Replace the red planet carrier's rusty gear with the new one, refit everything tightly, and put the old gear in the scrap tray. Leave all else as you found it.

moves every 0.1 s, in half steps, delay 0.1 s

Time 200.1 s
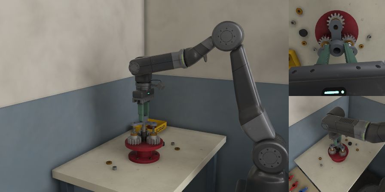C512 R498596560500600500452500412034e571506513

R501506497
R501506497
R502506499
R502506499
R502506499
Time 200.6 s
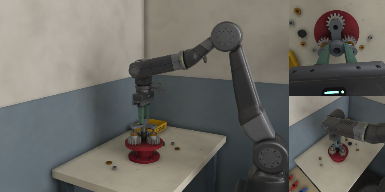C512 R497598560500600500452500412034e571506513

R502506499
R502506499
R502504499
R501504497
R501506497
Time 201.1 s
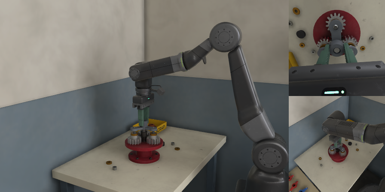C512 R497601560500600500452500412034e570507513

R502506499
R502506499
R502504499
R502504499500500500511
hold
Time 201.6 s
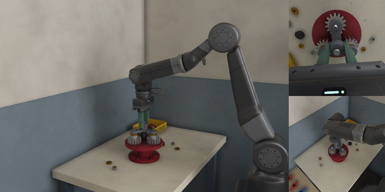C512 R497603560500600500452500412034e569507514

hold
hold
hold
hold
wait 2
R502486499
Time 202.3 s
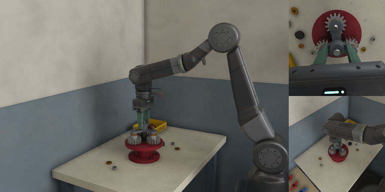C512 R497603560500600500452500412045e569507514

R502472499
R503456501
R504446507
R510458532
R515474562500500500491
